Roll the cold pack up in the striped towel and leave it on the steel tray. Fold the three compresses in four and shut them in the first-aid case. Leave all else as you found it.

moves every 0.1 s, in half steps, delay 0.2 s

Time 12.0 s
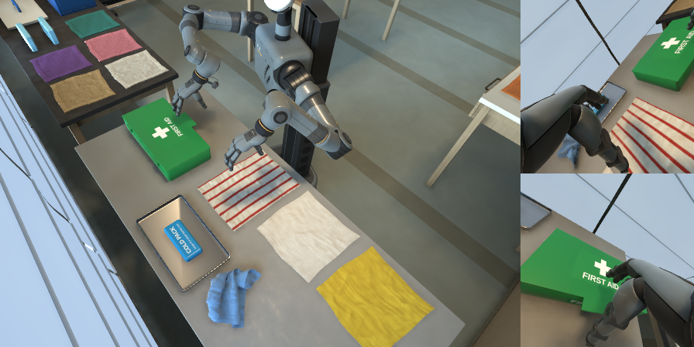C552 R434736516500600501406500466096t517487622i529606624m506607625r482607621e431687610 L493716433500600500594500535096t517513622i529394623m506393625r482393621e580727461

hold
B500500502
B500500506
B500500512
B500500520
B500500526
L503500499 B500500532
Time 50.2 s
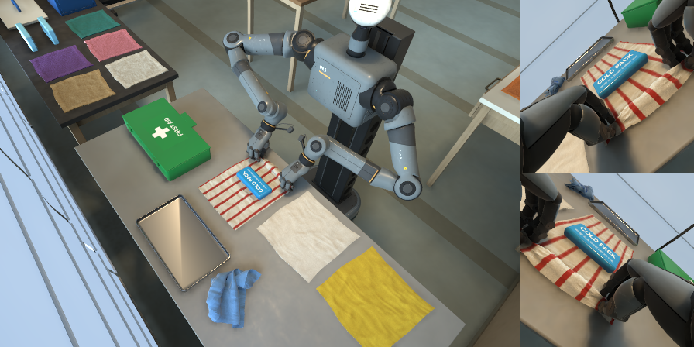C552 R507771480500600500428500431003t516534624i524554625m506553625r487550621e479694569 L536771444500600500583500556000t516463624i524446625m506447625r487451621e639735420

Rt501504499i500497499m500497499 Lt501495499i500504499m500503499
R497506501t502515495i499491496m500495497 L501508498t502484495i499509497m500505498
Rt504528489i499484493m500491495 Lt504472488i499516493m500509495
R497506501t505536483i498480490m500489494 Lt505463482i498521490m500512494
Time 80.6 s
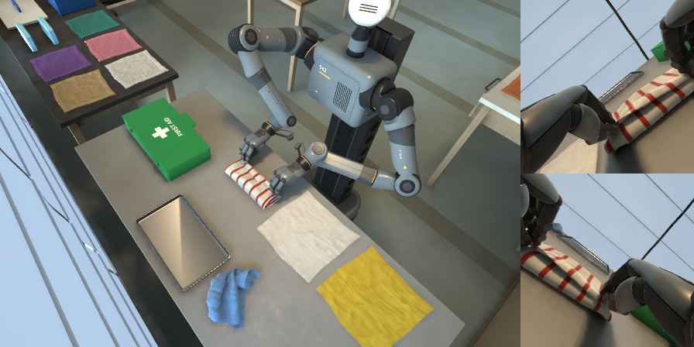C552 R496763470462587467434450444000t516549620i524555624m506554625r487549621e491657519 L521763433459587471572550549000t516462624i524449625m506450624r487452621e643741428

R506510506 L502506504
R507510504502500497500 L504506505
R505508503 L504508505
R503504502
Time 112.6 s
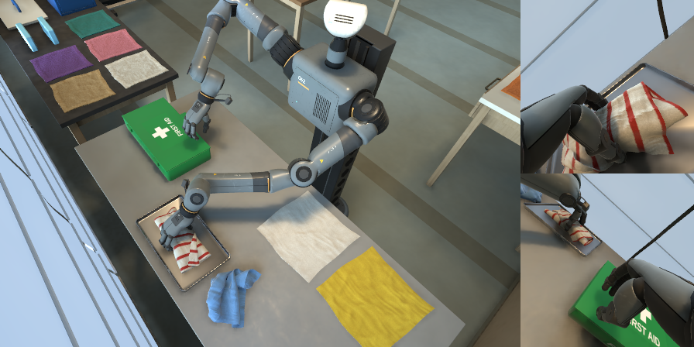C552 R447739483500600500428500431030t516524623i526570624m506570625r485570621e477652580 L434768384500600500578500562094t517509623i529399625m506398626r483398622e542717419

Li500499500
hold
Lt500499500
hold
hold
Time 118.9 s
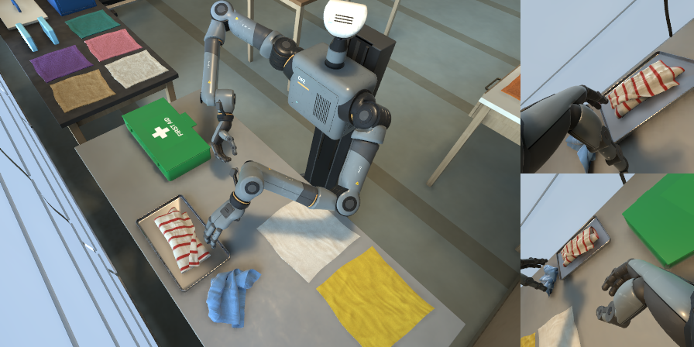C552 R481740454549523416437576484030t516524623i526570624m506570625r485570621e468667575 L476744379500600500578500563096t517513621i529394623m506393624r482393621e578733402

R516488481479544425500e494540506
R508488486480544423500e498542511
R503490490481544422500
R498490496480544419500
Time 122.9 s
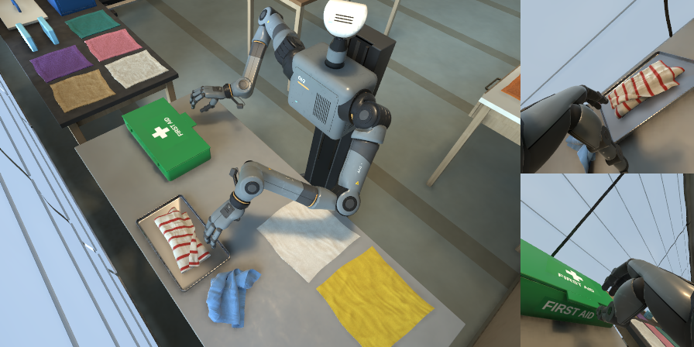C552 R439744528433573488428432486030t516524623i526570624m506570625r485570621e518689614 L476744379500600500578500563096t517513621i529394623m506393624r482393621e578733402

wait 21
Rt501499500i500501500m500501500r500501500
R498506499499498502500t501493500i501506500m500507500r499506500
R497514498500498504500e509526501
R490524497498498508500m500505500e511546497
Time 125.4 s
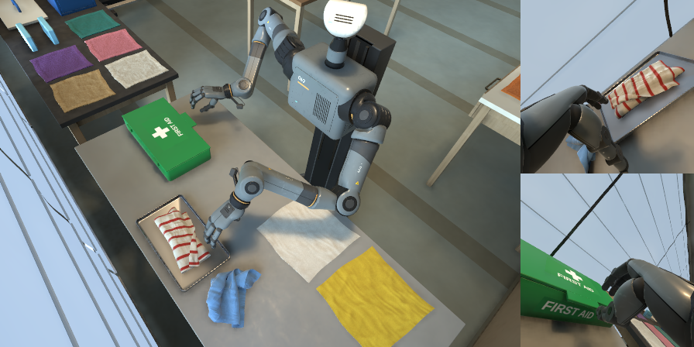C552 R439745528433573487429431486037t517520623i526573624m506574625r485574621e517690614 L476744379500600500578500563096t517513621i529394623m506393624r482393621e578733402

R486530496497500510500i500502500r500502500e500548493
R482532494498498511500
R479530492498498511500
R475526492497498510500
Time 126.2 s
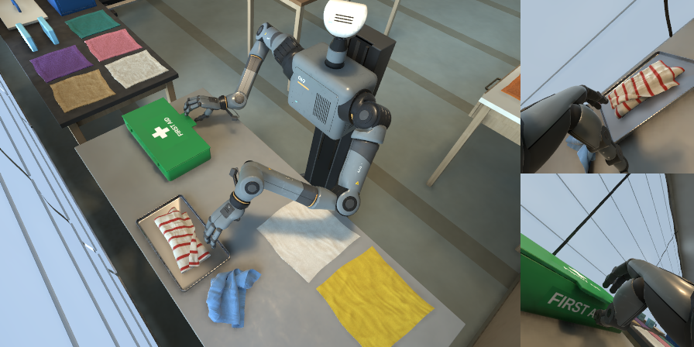C552 R430755525423562483439422487043t517517623i526576624m506577625r485577621e514707609 L476744379500600500578500563096t517513621i529394623m506393624r482393621e578733402

R472502481e478516487
R479500485e481512489
R487500490
hold
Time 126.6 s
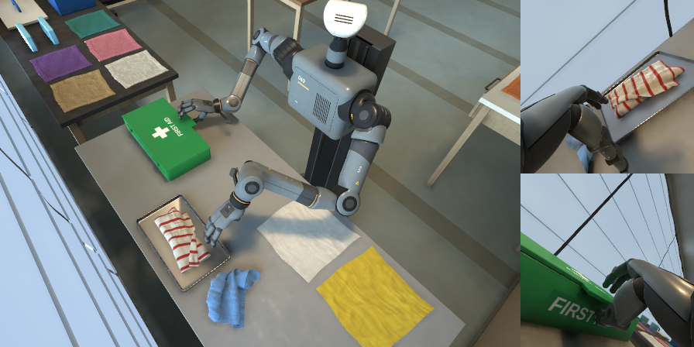C552 R424756521423562482440421486043t517517623i526576624m506577625r485577621e510711607 L476744379500600500578500563096t517513621i529394623m506393624r482393621e578733402

R501498498
hold
hold
hold
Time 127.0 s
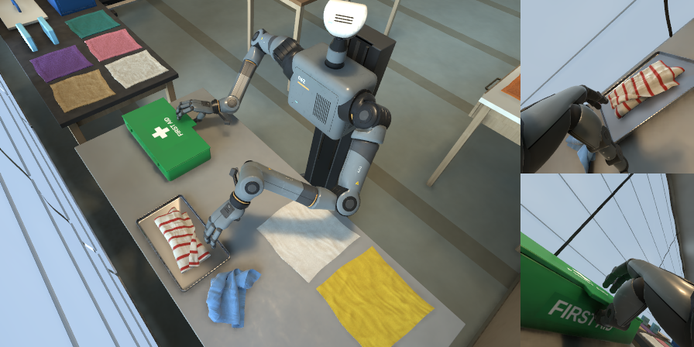C552 R424756520423562482440421486043t517517623i526576624m506577625r485577621e510711606 L476744379500600500578500563096t517513621i529394623m506393624r482393621e578733402

R500498500
R500494500
R500490500499500502500
R500488500
R500488500
R500488500t500501501
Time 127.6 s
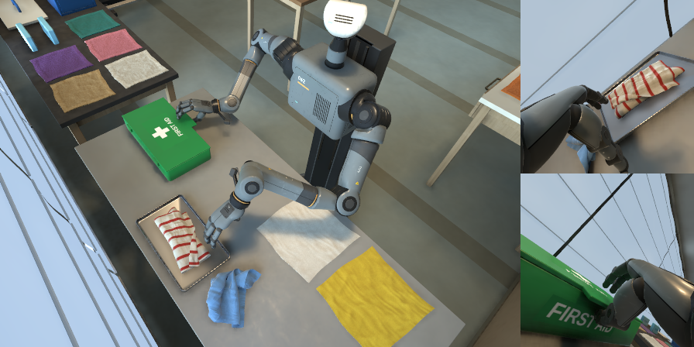C552 R424754520423561482440421486044t517516623i526576624m506577625r485577621e510710607 L476744379500600500578500563096t517513621i529394623m506393624r482393621e578733402

R500486500 L502500501
R500484500t500505500 L502500501
R500484500t500506500
R500486500t500507500
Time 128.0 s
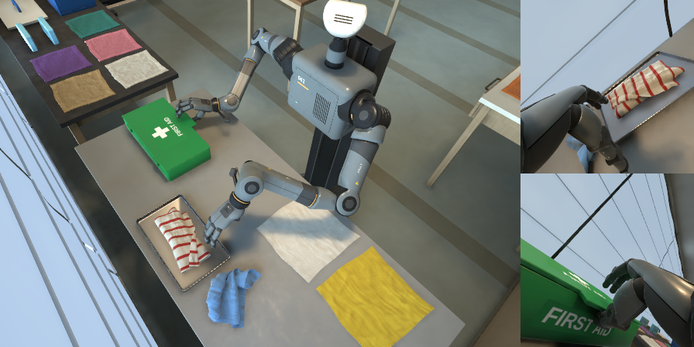C552 R424752520423561482440421486047t517513624i526576624m506577625r485577621e510709607 L476744379500600500578500563096t517513621i529394623m506393624r482393621e578733402

R500488500t500507500
R501486498501502498500
R501486498t500507500
R500486500501500498500e493486500
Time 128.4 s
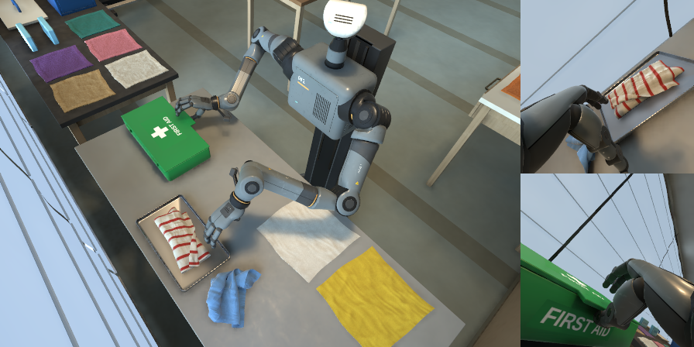C552 R423750520423561482440421486045t517515624i526576624m506577625r485577621e510708608 L476744379500600500578500563096t517513621i529394623m506393624r482393621e578733402

R500486500
R500486500t500506499
R500486500
R501486498t500505499
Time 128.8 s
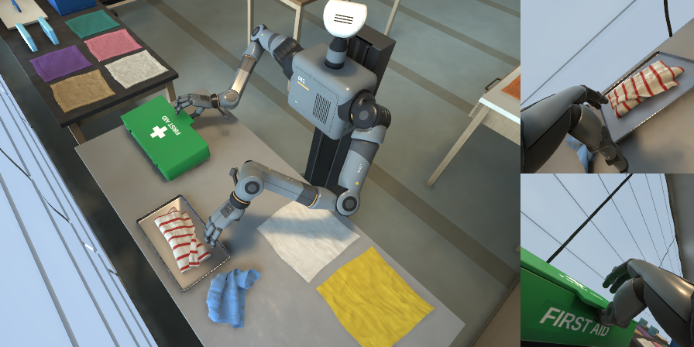C552 R423747520423562483440421486043t517517624i526576624m506577625r485577621e510706608 L476744379500600500578500563096t517513621i529394623m506393624r482393621e578733402

R501490498501500498500
hold
hold
hold
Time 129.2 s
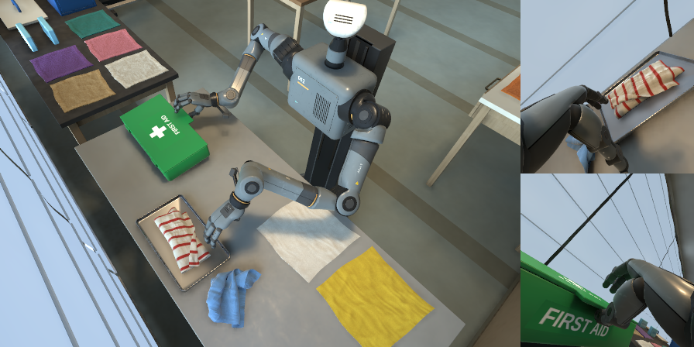C552 R423745520424562483439422486042t517518624i526576624m506577625r485577621e509705608 L476744379500600500578500563096t517513621i529394623m506393624r482393621e578733402

hold
R502502501t501504499
R503508499
R503510499
R503510499498500499500
R501512498t501504500
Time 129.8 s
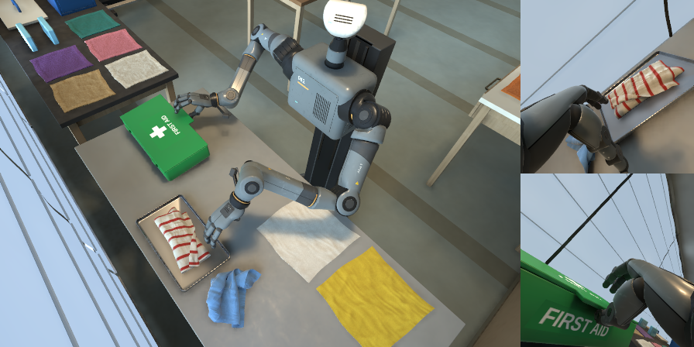C552 R423747520424562483439422486043t516517623i526576624m506577625r485577621e510707608 L476744379500600500578500563096t517513621i529394623m506393624r482393621e578733402

R501512498500500500500
R499512497
R498512499
R498512499t502505500
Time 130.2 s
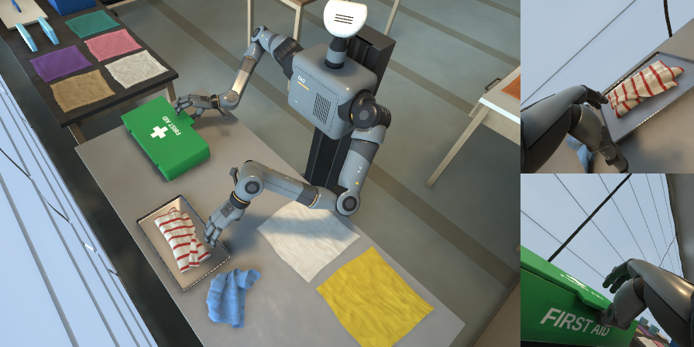C552 R424750520424562483439422486044t516516623i526576624m506577625r485577621e510708608 L476744379500600500578500563096t517513621i529394623m506393624r482393621e578733402

R498512499e496506495
R498512499t502506500e496506495
R498512499t503506500e496506495
R498514499e498508496
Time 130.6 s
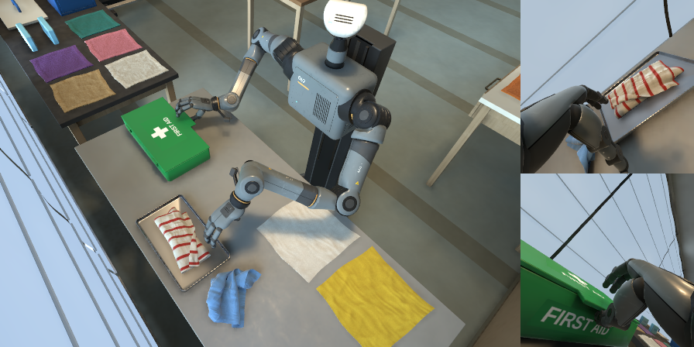C552 R424753520424562483439422486044t516516623i526576624m506577625r485577621e510710607 L477744379500600500578500563096t517513621i529394623m506393624r482393621e578733402

R498514499e498508496
hold
hold
Rt500501500
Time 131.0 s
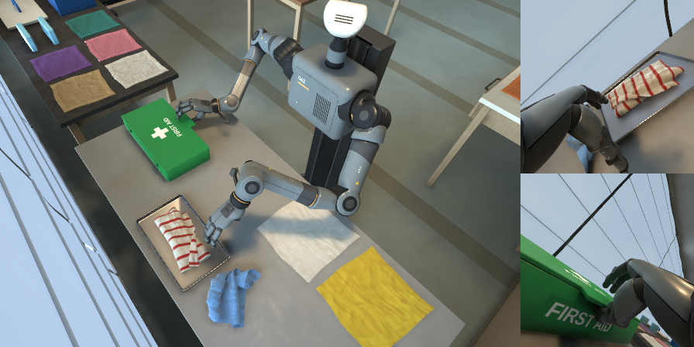C552 R423755520424562482439422486039t518521623i526576624m506577625r485577621e509711606 L477744379500600500578500563096t517513621i529394623m506393624r482393621e578733402

Rt500499500
Rt499499500
Rt499498500
Rt499498500
Rt499497500
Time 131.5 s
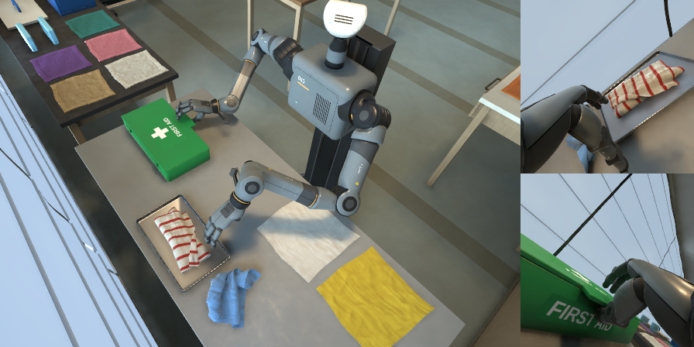C552 R423755520424562483439422486043t517518623i526576624m506577625r485577621e509711606 L477744379500600500578500563096t517513621i529394623m506393624r482393621e578733402

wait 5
R500500500499500502500
hold
hold
hold
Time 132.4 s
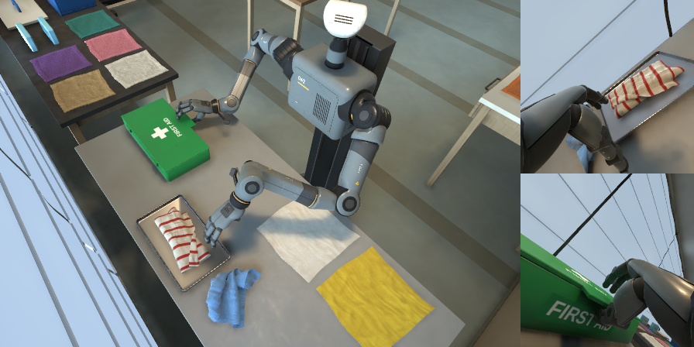C552 R423755520423562482440421487043t517517623i526576624m506577625r485577621e510711606 L477744379500600500578500563096t517513621i529394623m506393624r482393621e578733402

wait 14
L500498504499502502500
L498498511498504503500
R503502499 L499498518498508503500
L499496530499512506500
R500502500 L497494540497516510500
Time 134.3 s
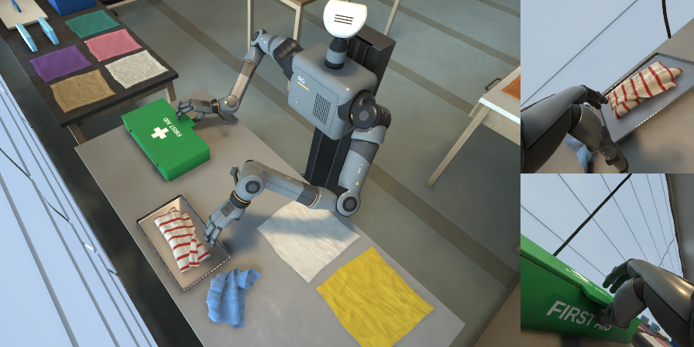C552 R423755520423562482440421487043t517517623i526576624m506577625r485577621e510711606 L476744380499600499579502561096t517513621i529394623m506393624r482393621e579734402

R500502500499498502500 L497492549496520511500
R503504499 L494494557495524513500
R503504499501498503500 L492494565496526514500
R501502498 L490494568496526514500
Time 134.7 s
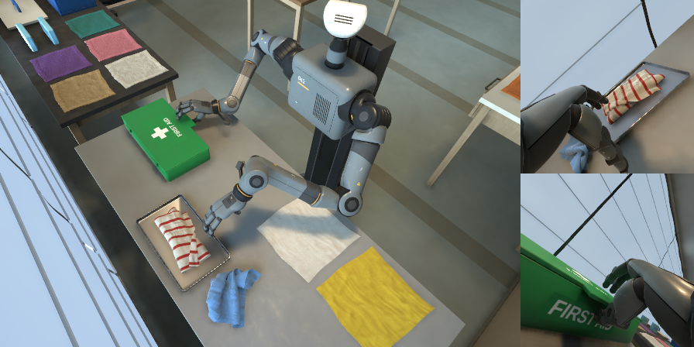C552 R424756520423561482441421487043t517517623i526576624m506577625r485577621e510712606 L475742391490599496587511548096t517513621i529394623m506393624r482393621e582737404

R501502498 L490496568495526516500
R501502498 L488498567494528515500
R504500498499500502500 L486500568494528515500
R504500498499498502500 L484498567495526516500
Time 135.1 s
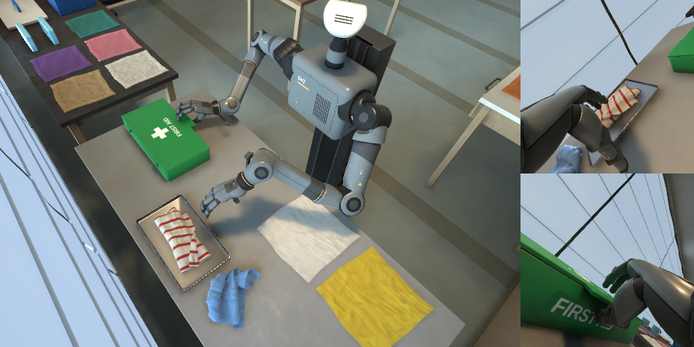C552 R424757520422560481441420486043t517517623i526576624m506577625r485577621e510712606 L473742404479598496593521531096t517513621i529394623m506393624r482393621e586740407

R501500498 L483500569496526514500
R501500498 L480500569496528514500
R502500497 L478500568498528515500
R503500495 L476502569503528515500
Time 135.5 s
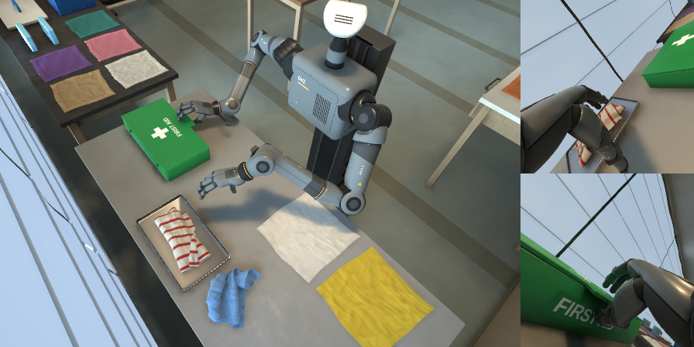C552 R424757519422560480442420486043t517517623i526576624m506577625r485577621e510712606 L468741419468595497594532511096t517513621i529394623m506393624r482393621e586743409

R505498496500498500500 L475504571504528514500
R505498496 L474506573504528514500
R503500495 L474508573505528515500
R503500495499498502500 L471510573505528515500
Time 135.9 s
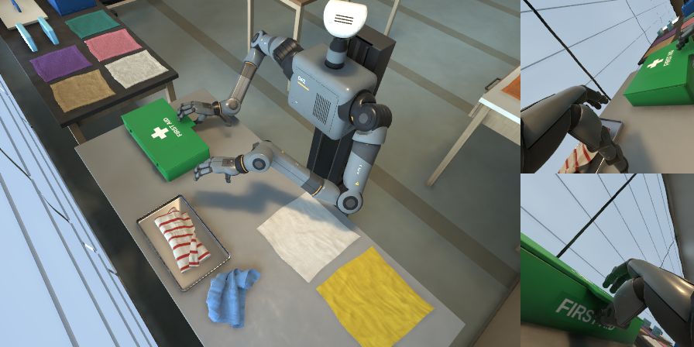C552 R425756518422560480442420485043t517517623i526576624m506577625r485577621e510712606 L462742437458590507590543489096t517513621i529394623m506393624r482393621e584744411

R503500495 L469512572504528514500
R503500495 L469514572504528514500
R505500496 L469516572504528514500
R506500494 L470518571505528512500
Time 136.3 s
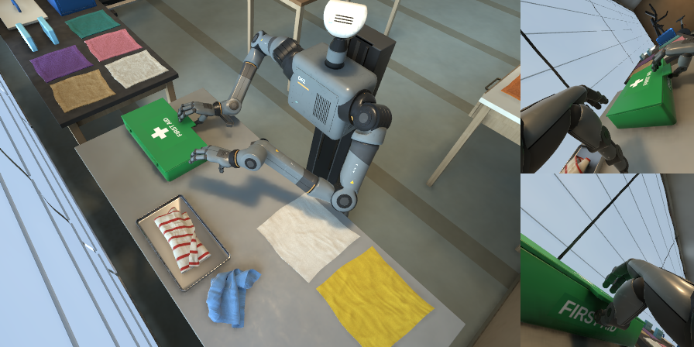C552 R426757517422559479443419485043t517517623i526576624m506577625r485577621e510713606 L455745454451585519580552472096t517513621i529394623m506393624r482393621e579743413

R506500494 L471518569506528513500
R504500493500498500500 L473518561505524512500
R503500495 L475518550503518511500
R503500495 L478518541505514507500
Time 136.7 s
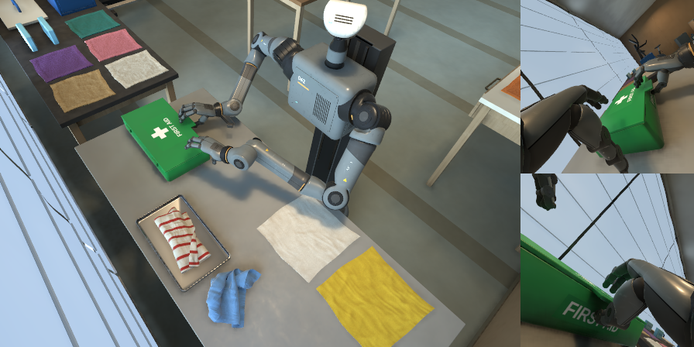C552 R427757516422559479443419485043t517517623i526576624m506577625r485577621e510714605 L448749469449580532568560459096t517513621i529394623m506393625r482393621e571739412

L483520532504510505500
R504498498 L488516521
L493510512501502503500
R500500500499500502500 L499502506502502501500
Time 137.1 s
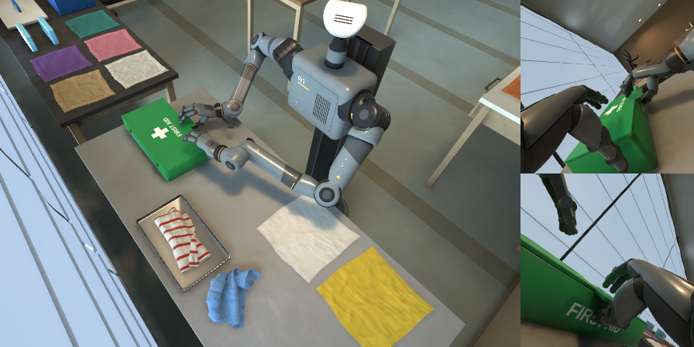C552 R427757515422559478443419484043t517517623i526576624m506577625r485577621e510714605 L445752476448577537562564455096t517513621i529394623m506393625r482393621e566737413

R500500500
L501500498
hold
hold
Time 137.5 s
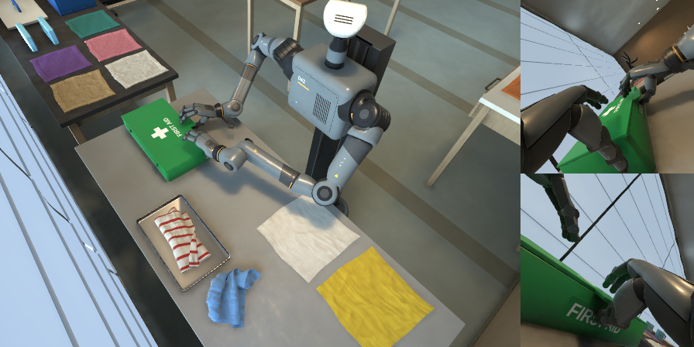C552 R428757515422558478444419485043t517517623i526576624m506577625r485577621e510715605 L444753477448576539562565455096t517513621i529394623m506393625r482393621e565736412

R502500501t500504500i500497500m500496500r500496500
Rt500505500i500496500m500495500r500495500
R503500502i500496500m500495500
R503500502t500504500i500496500m500495500r500495500
R503500502t500503500i500496500m500495500r500495500
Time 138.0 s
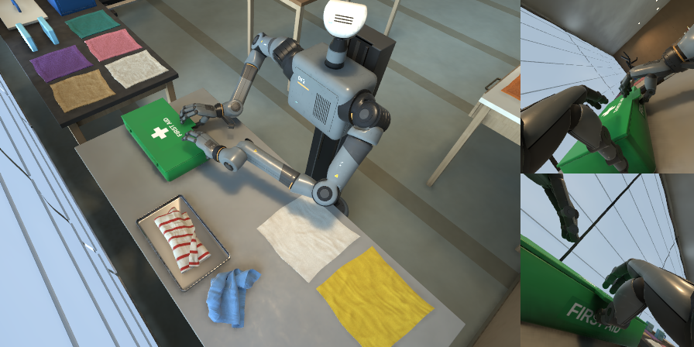C552 R428757515422558478444419485036t517521623i526573624m506573625r485573621e510714605 L444753477448576539562565455096t517513621i529394623m506393625r482393621e565736412

R504500500503500499500t500503500i500496500m500495500r500495500
Rt500504500i500496500m500495500r500495500
R503502502t500504500i500496500m500495500r500495500
R503502502t500504500i500496500m500495500r500495500
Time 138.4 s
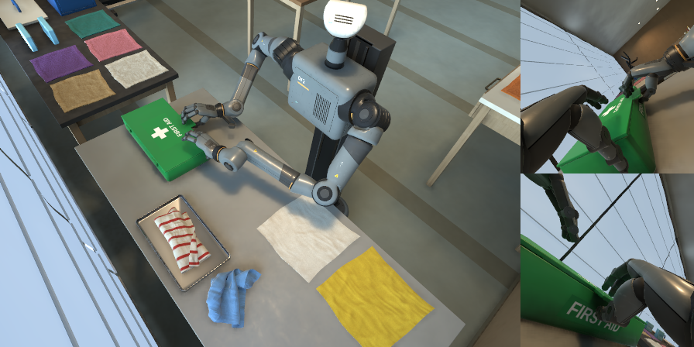C552 R429757515422559479443419484027t517524623i525569624m506567625r486567621e511714605 L444753477448576539562565455096t517513621i529394623m506393625r482393621e565736412

R503500502t500504500i500496500m500499500r500495500
R503502502t500504500i500496500r500495500
R503502502t500504500i500496500m500500499r500495500
Rt500504500i500501500r500500499
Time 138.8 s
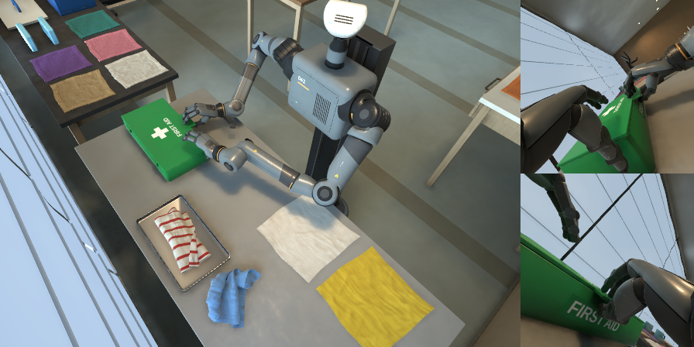C552 R429757516422559479444419484019t517529624i525564625m506565625r486561621e511714606 L444753477448576539562565455096t517513621i529394623m506393625r482393621e565736412

Rt500504500i500501500r500500499
Rt500504500
Rt499500500i500498500
Rt501513495i499491497m500495498r500498499
Rt503526489i499483494m500491497r500496499
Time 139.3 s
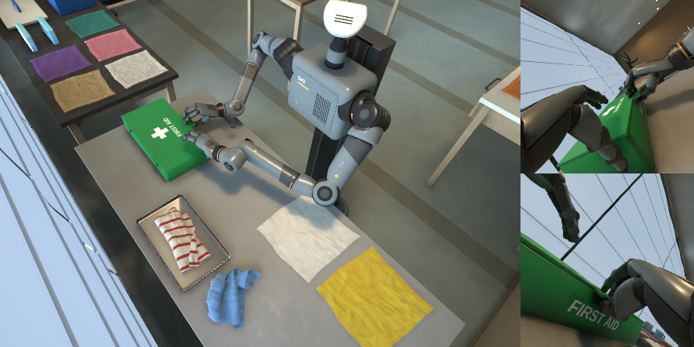C552 R430757516422559479444419484015t517533624i525565625m506565625r486562621e511714606 L444753477448576539562565455096t517513621i529394623m506393625r482393621e565736412

Rt505534483i498478491m500488495r500495498
Rt504530485m500487495r500494498
R500500500499498497500
Rt504527487
hold
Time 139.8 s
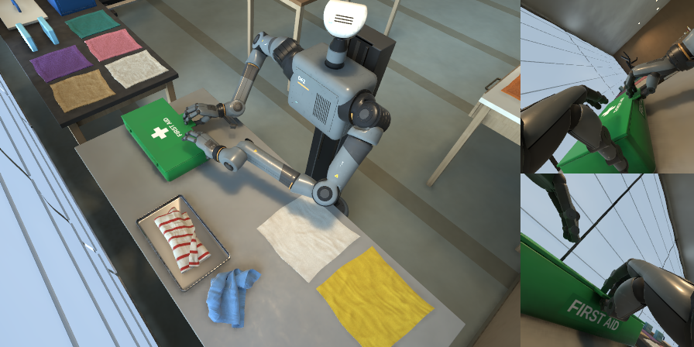C552 R430757516421557478445418484008t517539621i525562624m506565624r486561621e511714606 L444753477448576539562565455096t517513621i529394623m506393625r482393621e565736412

hold
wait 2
L495500504
L491500511
L489500515
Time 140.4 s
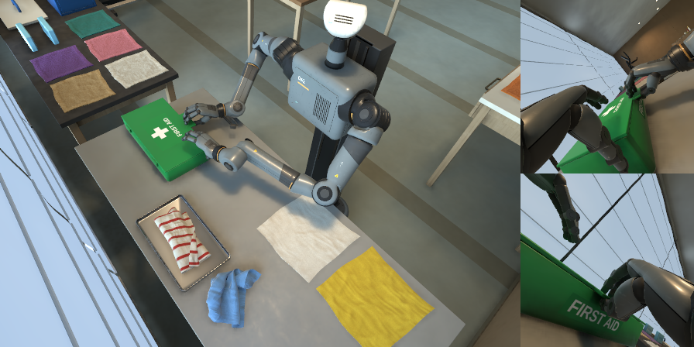C552 R430757516421557478446418484008t517539621i525562624m506565624r486561621e511714606 L444753477448576539562565455096t517513621i529394623m506393625r482393621e565736413

L487500513
L490498513
L491498511t501498501
Lt502495502
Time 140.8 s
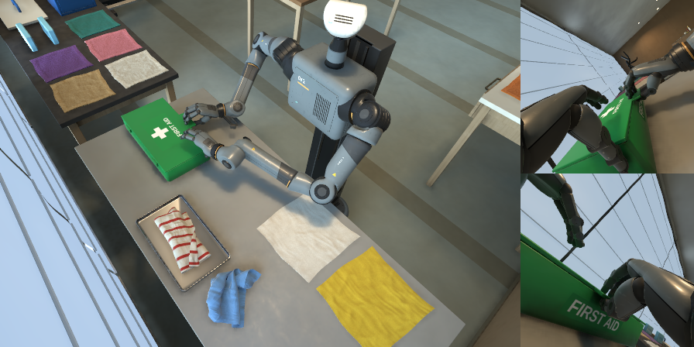C552 R430757516421557478446418484008t517539621i525562624m506565624r486561621e511714606 L442753480448577538562564455096t516516620i529394623m506393625r482393621e562736415

Lt502493503
L497502505t502491504
L496502507t502490504
L495500509t502488504
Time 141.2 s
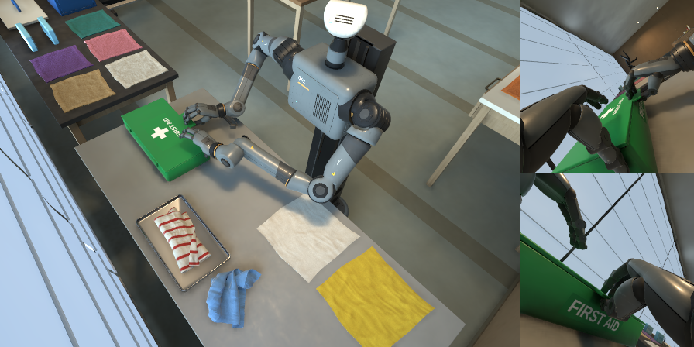C552 R430757516421557478446418484008t517539621i525562624m506565624r486561621e511714606 L441753480449577538562564455096t516519619i529394623m506393625r482393621e562736416

Lt503487504
Rt505526488m500486494r500493498 Lt503486504
L495500509t503487504
Lt503487504
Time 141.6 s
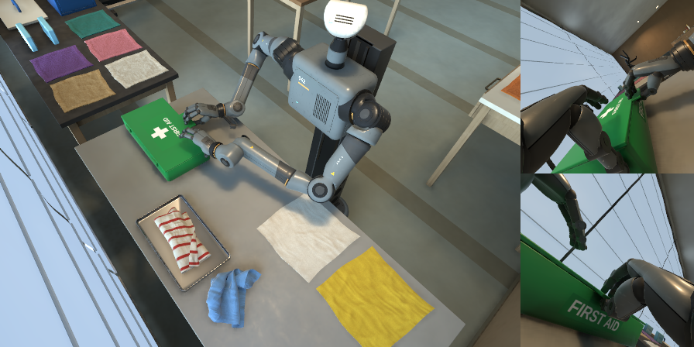C552 R430757516421556478446417484008t516539621i525562624m506564624r486561620e511714606 L441753480449577537562563454096t516517620i529394623m506393625r482393621e561736416

Lt503486504
L495498509
Lt504484505
L497498510t504484505
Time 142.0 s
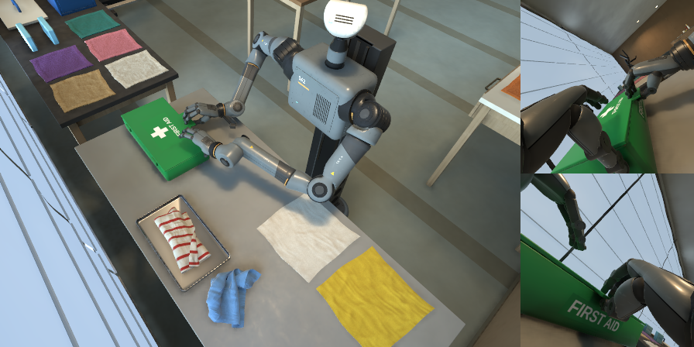C552 R429757516420556478446417484008t517539621i525562624m506564624r486561620e511714606 L441753481449578537562563454096t516517620i529394623m506393625r482393621e561736416

Lt504483505
Lt504481505
Lt505481506
Lt505480506
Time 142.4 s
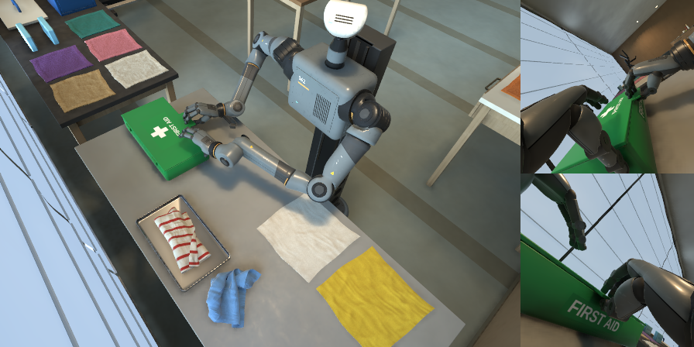C552 R429757517420556478446417484008t517539621i525562624m506564624r486561620e511714606 L441753481449577537562563454096t516517620i529394623m506393625r482393621e561736416

L495498509t505480506
Lt505479506
Lt506479506
R504498493e495490501 L497498510
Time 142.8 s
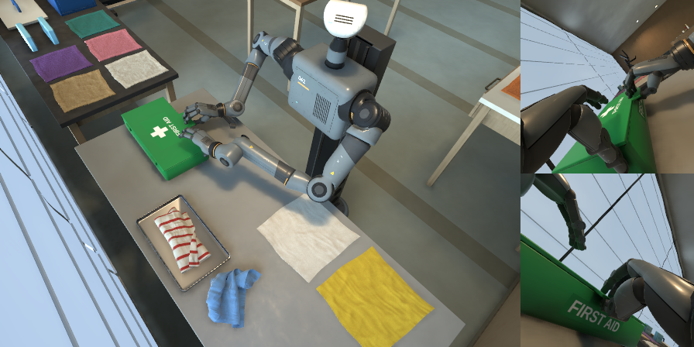C552 R429757517420556478446417484008t516538621i525561624m506563624r486560620e511714606 L440753481449578537562563454096t516515621i529394623m506393625r482393621e561736416

R504496493
R504496493
R504496493 Lt506481505
R504494493 Lt506482505
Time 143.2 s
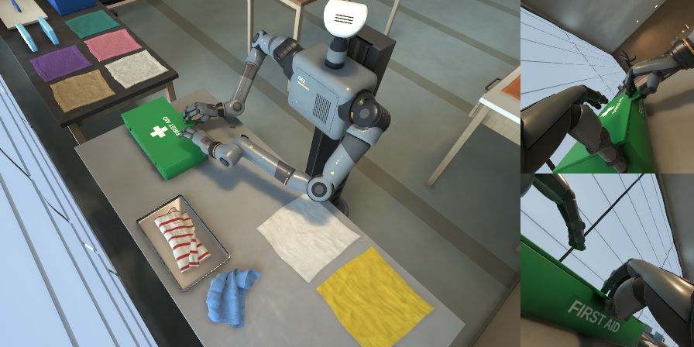C552 R429756517420556478446417484007t516538621i525561624m506563623r486560620e511713606 L440753481449578537562563454096t516514621i529394623m506393625r482393621e561736416

R504494493t508527487m500489495r500493497 Lt506483504
R505494491 Lt506484504
R505494491
R505492491 Lt507484504
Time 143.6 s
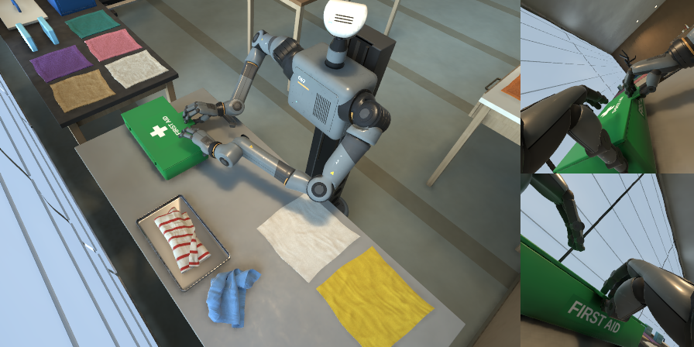C552 R429755517421557478446418484007t516538622i525560624m506562623r486559620e510712606 L440753481449578537562563454096t516514621i529394623m506393625r482393621e561735416

R504492493
R504492493
Rt508529487i499484493m500491497r500495498
R505494491 Lt508484504
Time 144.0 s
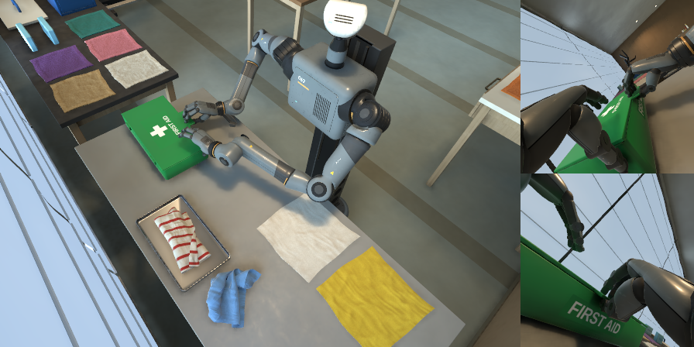C552 R429755517421557478445418484007t516537622i525559623m506561622r486559620e511711607 L440752481449578537562563453096t516513622i529394623m506393625r482393621e561735416

hold
hold
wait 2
Lt508485504
hold
